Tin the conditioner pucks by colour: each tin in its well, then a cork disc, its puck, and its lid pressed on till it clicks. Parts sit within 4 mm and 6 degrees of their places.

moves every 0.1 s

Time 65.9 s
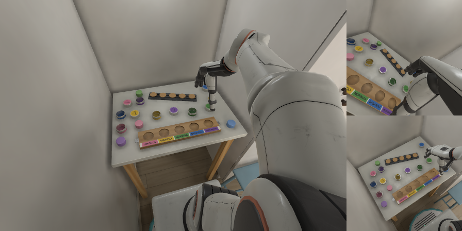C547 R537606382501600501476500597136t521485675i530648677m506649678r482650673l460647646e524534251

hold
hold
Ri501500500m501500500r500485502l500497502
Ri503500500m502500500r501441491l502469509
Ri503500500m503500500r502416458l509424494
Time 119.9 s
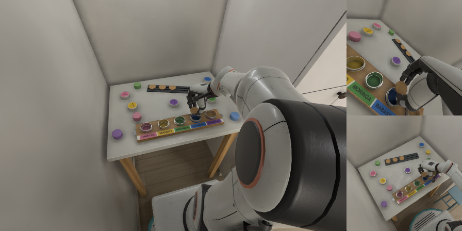C547 R531638388500600502462498593040t521535676i533598678m509596677r486560580l469560573e528531267

R504501484498497500500
R502501493
hold
hold
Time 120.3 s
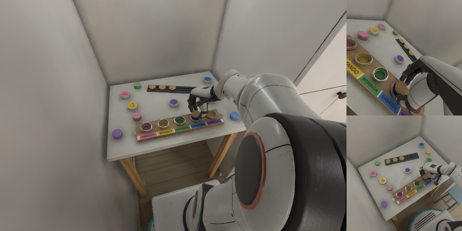C547 R532638384500600501460499591040t521535676i533598678m509596677r486560580l469560573e528531264

R500500500499499500500
hold
hold
hold
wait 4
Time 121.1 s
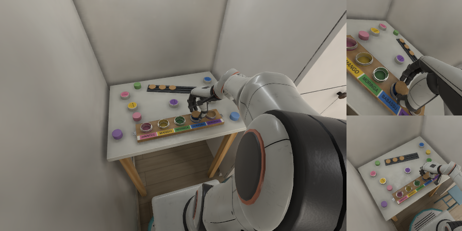C547 R532638384500600500459500591040t521535676i533598678m509596677r486560580l469560573e528531265

R501502500
R501504500
R501505500
R501505500t500505499i500497499m500499500
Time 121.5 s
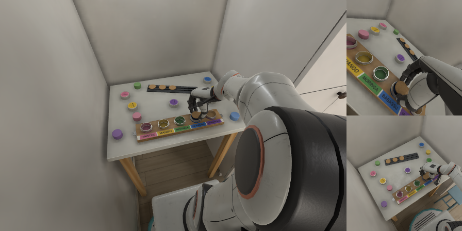C547 R532640384500600500459500591040t521535676i533598678m509596677r486560580l469560573e528531266

R500504500t500502500i500499500
Rt500499500i500501500m500501500
Rt500499500i500501500m500501500
R500500499t500498500i500502500m500502500
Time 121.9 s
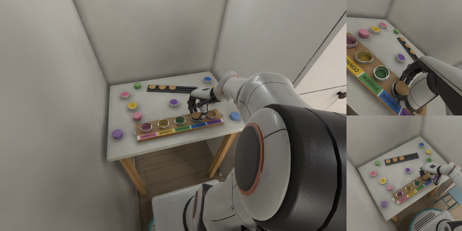C547 R532641384500600500459500591043t521534676i534599678m509597677r486560580l469560573e528531267

Rt500498500i500502500m500503500
Rm500502500
Ri500501500m500503500r500498505l500500503
Rt500499500i500501500l501497507
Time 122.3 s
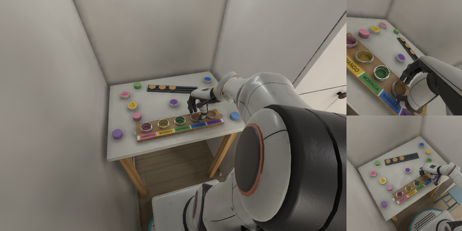C547 R532641384500600500459500591047t521532676i534601678m509600677r486559583l469560574e528531266

R499497503500501500500t500497500i500502500m500503501r500496507l502495506
R496492509500502500500i500502500m500503501r500499508l501497506
R492490519500504500500l500500504
R486494532500506500500r500501505l500501504
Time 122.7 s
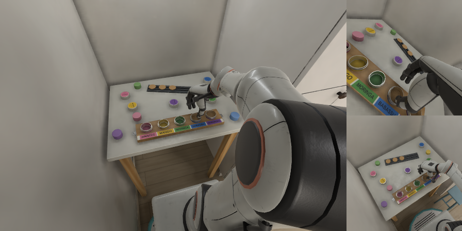C547 R529638390500600500463500593052t521530676i534603678m509603678r486557591l469556582e529531268

R481498542500508500500r500500503l500500503
R478500548501510500500
R477499548501510500500l501499501
R477499548501510500500
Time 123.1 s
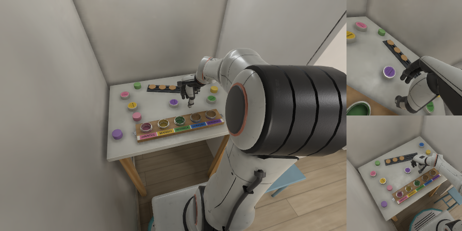C547 R520638411500600498477502597053t521529676i534603678m509604678r486557594l470556585e530531284

R477499549502510500500
R477499549502510500500
R476499550502510499500
R477500549502510499500
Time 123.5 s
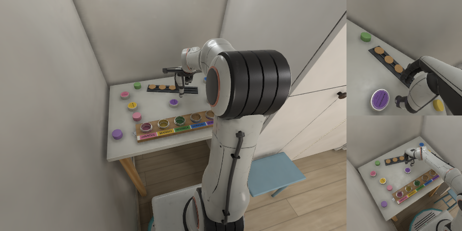C547 R510638433500600498492502600053t521529676i534603678m509604678r486557594l470555585e528536302

R478501548502510500500
R480506544502509500500
R483510536502508500500
R489511525502505500500
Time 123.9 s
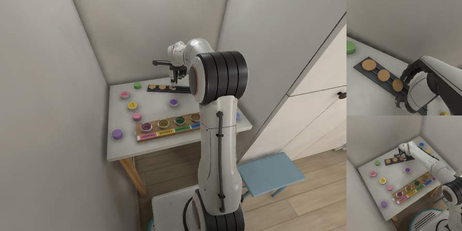C547 R502641450500600499505502600053t521529676i534603678m509604678r486557594l470555585e522544319

R494508514502503500500
R499503505
hold
R501499499
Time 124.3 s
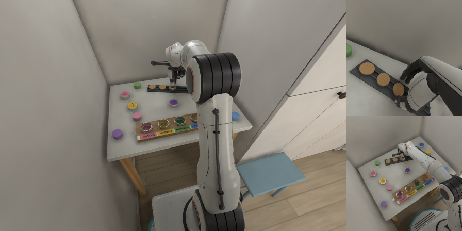C547 R501643453500600500506500600053t521529676i534603678m509604678r486557594l470555585e521546323

hold
R500502499
R500508499
R500513499t500504500i500496500m500495500
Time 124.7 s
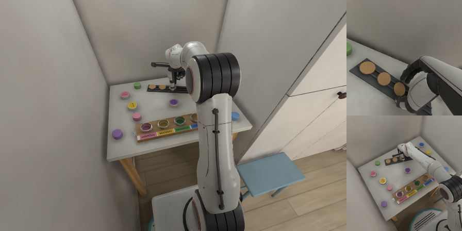C547 R501646453500600500506500600053t521529676i534603678m509603678r486557594l470555585e521547323

R501511499t500510500i500491500
R501506499t500505500i500496500m500495500
Rt500503500i500495500m500495500
Rt501500500i500499500m500499500
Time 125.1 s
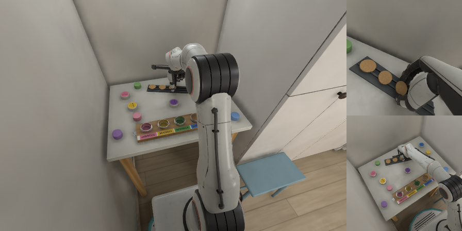C547 R501648453500600500506500600042t521534677i534598678m509597678r486557594l470555585e521547324

Rt501505499i499497499m500499499r500500498l500500498
Rt501508499i499496499m500498499r500500496l501500496
R500497498m500498499r500500496
R500488498r500500496l501501496
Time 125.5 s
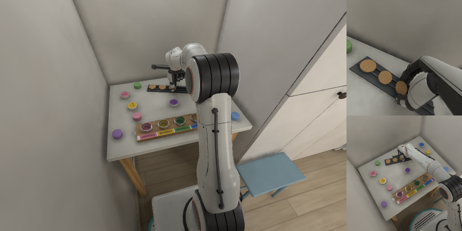C547 R501647453500600500506500600040t521536677i534598678m509596677r486557590l471555581e521547324

R501479495i499495499r500500496l501501496
R502475486r500500496
R504479474500499500500r500501496l500501497
R506488461i500495499r499501496l500501497
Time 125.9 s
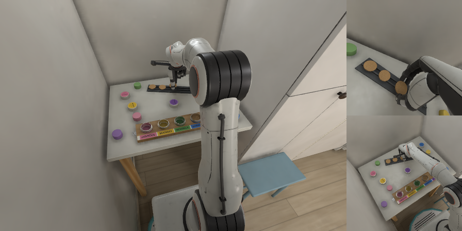C547 R502638445500600501506499600040t521536677i533598678m509596677r487557585l470557576e522542316

R507496451500498500500
R507500448499498500500r499501497l500501497
R507500447499498500500
R507500447499498500500
